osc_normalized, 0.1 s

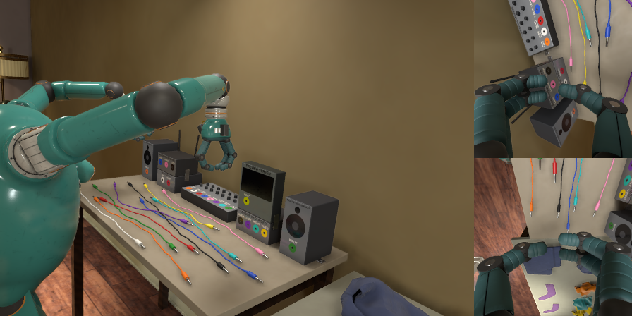R 414 -373 295, -1 -13 -99, 100 2 -1, 14, tips 0 -16 129, 12 15 130, -12 15 130. L 517 257 272, 56 -18 -81, -74 33 -58, 14, tips 0 16 130, 12 -15 131, -12 -15 131. Base. Camera -187 -1140 554, 65 73 -22, 76 -64 9

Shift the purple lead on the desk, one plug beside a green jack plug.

[0.000, 0.000, 0.000, 0.000, 0.000, 0.000, 0.77, 0.000, 0.000, 0.000, 0.000, 0.000, 0.000, 0.000, 0.000, 0.000, -0.055, 0.004, 0.042, -0.044, 0.092, 0.034, 0.79, 0.000, 0.000, 0.000, 0.000, 0.000, 0.000, 0.000, 0.000, 0.000, 0.000, 0.000, 0.000]
